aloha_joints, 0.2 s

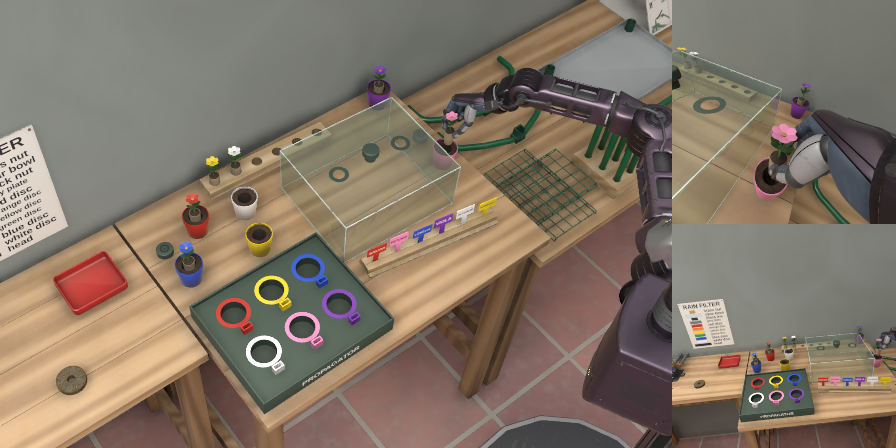R joints 111 74 -114 80 -82 42 -141, 569 -419 111, 20 42 -88, 90 -43 0, 9, tips 12 24 104, 13 54 105, 6 37 59, -8 35 52, -18 33 47. Torso joints 515. Base. Camera 234 888 1511, 25 -55 -80, -89 -45 3
[1.933, 1.284, -1.992, 1.389, -1.433, 0.733, -2.459, 0.11, 0.012, 0.024, 0.104, 0.013, 0.054, 0.105, 0.006, 0.037, 0.059, -0.008, 0.035, 0.052, -0.018, 0.033, 0.047, 0.515, 0.000, 0.000, 0.000]

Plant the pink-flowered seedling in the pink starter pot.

[1.926, 1.285, -1.993, 1.390, -1.434, 0.725, -2.457, 0.00, 0.012, 0.027, 0.103, 0.013, 0.050, 0.105, 0.006, 0.037, 0.059, -0.008, 0.034, 0.052, -0.018, 0.033, 0.048, 0.515, 0.000, 0.000, 0.000]
